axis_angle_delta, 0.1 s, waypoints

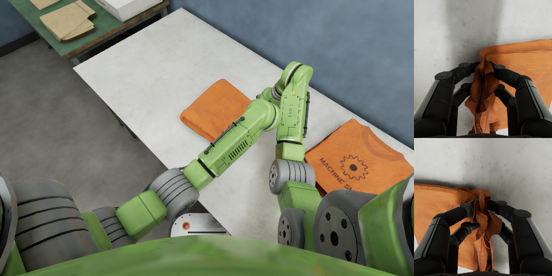R 569 -225 43, 18 19 -97, -64 -72 -26, 3, tips 19 -11 145, 18 8 144, -18 9 144, -18 -11 145. L 428 -103 45, 17 20 -96, 64 72 26, 4, tips 19 11 146, 18 -9 145, -18 -10 145, -18 10 145. Base. Head 0 63. Camera 97 -2 723, 45 0 -89, 0 -100 0

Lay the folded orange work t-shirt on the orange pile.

right position: -0.1 -0.1 1.3; rotation: 0.57 -0.57 -0.59 3.1; gripper: 0.0; thumb: 0.0 1.4 -0.7; index: 0.0 -1.9 -1.0; middle: 0.0 -1.8 -0.9; ring: 0.0 2.1 -1.0
left position: 0.4 0.4 1.2; rotation: 0.70 -0.71 0.06 2.4; gripper: 0.0; thumb: 0.0 -1.5 -0.7; index: 0.0 2.0 -1.0; middle: 0.0 2.1 -1.0; ring: 0.0 -2.2 -1.1
base: 0.0 0.0 0.0
